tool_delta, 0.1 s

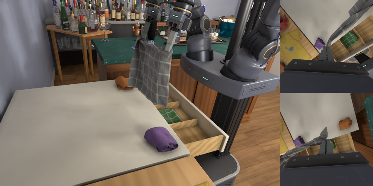R 27 179 866, -25 96 -12, -9 10 99, 2. L 114 179 668, -25 96 -11, 41 21 89, 2. Base. Camera 1301, 2 49 87, 100 -4 0

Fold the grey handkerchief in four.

R500500500500500500502 L500500500500500500498 B500500500
